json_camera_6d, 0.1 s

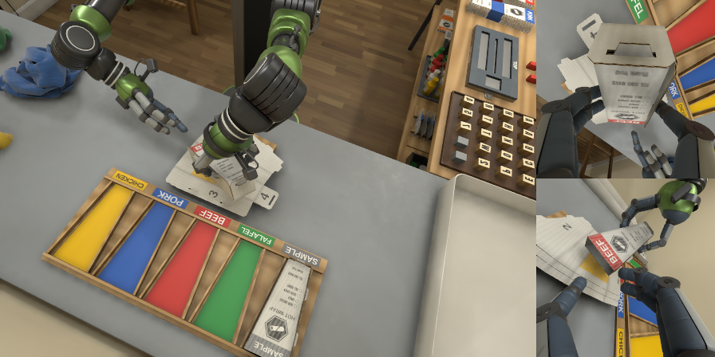R -223 -117 651, 69 72 -2, -18 14 -97, 46, tips 0 -64 144, 12 -1 140, -12 0 141. L -88 -31 612, -16 32 93, -87 40 -28, 60, tips 0 42 145, 12 -35 146, -12 -35 146. Base. Camera 676, 7 -44 -89
{"right": {"position": [-0.223, -0.117, 0.651], "rotation": [0.698, -0.681, -0.222, -0.175, 0.138, -0.975], "gripper": 0.046, "thumb": [0.000, -0.064, 0.144], "index": [0.012, -0.001, 0.140], "middle": [-0.012, 0.000, 0.141]}, "left": {"position": [-0.088, -0.031, 0.612], "rotation": [0.466, 0.857, -0.218, -0.871, 0.401, -0.285], "gripper": 0.060, "thumb": [0.000, 0.042, 0.145], "index": [0.012, -0.035, 0.146], "middle": [-0.012, -0.035, 0.146]}, "base": [0.000, 0.000, 0.000]}

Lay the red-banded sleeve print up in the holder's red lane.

{"right": {"position": [-0.223, -0.117, 0.651], "rotation": [0.697, -0.682, -0.222, -0.175, 0.139, -0.975], "gripper": 0.046, "thumb": [0.000, -0.064, 0.144], "index": [0.012, 0.000, 0.140], "middle": [-0.012, 0.000, 0.141]}, "left": {"position": [-0.098, -0.030, 0.596], "rotation": [0.212, 0.848, -0.485, -0.977, 0.194, -0.088], "gripper": 0.046, "thumb": [0.000, 0.022, 0.142], "index": [0.012, -0.017, 0.143], "middle": [-0.012, -0.018, 0.143]}, "base": [0.000, 0.000, 0.000]}
